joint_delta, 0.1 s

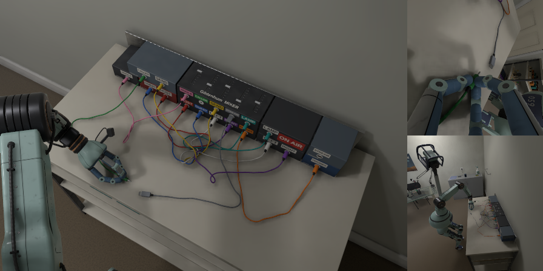R joints -43 59 88 137 -78 44, 353 180 17, 2 -82 -57, -86 -31 42, 6, tips 0 -13 145, 6 4 144, -10 8 146. Torso joints 234. Base. Camera 63 -262 1046, 46 24 -86, 48 -88 2

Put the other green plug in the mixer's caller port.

R497488504504494495494t500503499i500499500m503495498 B500500500
